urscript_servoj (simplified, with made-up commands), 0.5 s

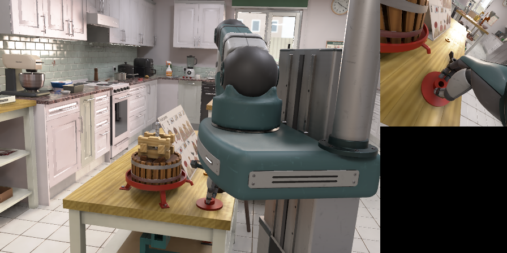R joints 98 68 118 -45 19, 23 -449 27, 18 -8 -98, -39 -92 0, 28, tips 15 25 124, 23 67 125, 4 68 125. Torso joints 811. Base. Camera 281 671 531, -15 -97 -21, -99 15 4
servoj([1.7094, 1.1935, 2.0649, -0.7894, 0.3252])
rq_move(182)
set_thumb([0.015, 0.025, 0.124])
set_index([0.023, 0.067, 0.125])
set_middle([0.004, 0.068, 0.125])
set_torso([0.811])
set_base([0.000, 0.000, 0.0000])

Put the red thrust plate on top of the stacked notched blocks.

servoj([1.7004, 1.0567, 2.1545, -0.7420, 0.3254])
rq_move(220)
set_thumb([0.018, 0.050, 0.116])
set_index([0.020, 0.050, 0.120])
set_middle([0.005, 0.058, 0.122])
